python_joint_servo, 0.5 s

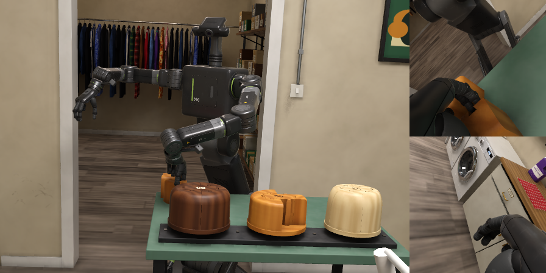R joints 95 89 -93 115 73 -59 31, 420 -421 262, 0 0 -100, 100 0 0, 70, tips 15 4 124, 24 89 125, 6 89 125, -10 41 66, -22 39 59. L joints 71 30 -88 62 111 -95 -121, 447 190 82, 0 0 -100, 88 48 -1, 57, tips 15 -11 124, 23 -84 126, 6 -82 125, -10 -40 66, -21 -39 60. Torso joints 386. Base. Camera 1750 1302 623, -78 -60 -20, -61 79 5
right.servo_j([1.657, 1.558, -1.621, 2.011, 1.279, -1.028, 0.533])
right.gripper.move(0.070)
right.move_thumb(0.015, 0.004, 0.124)
right.move_index(0.024, 0.089, 0.125)
right.move_middle(0.006, 0.089, 0.125)
right.move_ring(-0.010, 0.041, 0.066)
right.move_little(-0.022, 0.039, 0.059)
left.servo_j([1.245, 0.528, -1.534, 1.081, 1.945, -1.655, -2.116])
left.gripper.move(0.057)
left.move_thumb(0.015, -0.011, 0.124)
left.move_index(0.023, -0.084, 0.126)
left.move_middle(0.006, -0.082, 0.125)
left.move_ring(-0.010, -0.040, 0.066)
left.move_little(-0.021, -0.039, 0.060)
torso.move(0.386)
base.move(0.000, 0.000, 0.000)

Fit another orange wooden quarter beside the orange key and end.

right.move_middle(0.006, 0.090, 0.125)
right.move_ring(-0.010, 0.041, 0.065)
right.move_little(-0.021, 0.039, 0.058)
left.servo_j([1.240, 0.523, -1.534, 1.072, 1.941, -1.651, -2.121])
left.gripper.move(0.044)
left.move_thumb(0.015, -0.016, 0.124)
left.move_index(0.024, -0.080, 0.126)
left.move_middle(0.006, -0.074, 0.125)
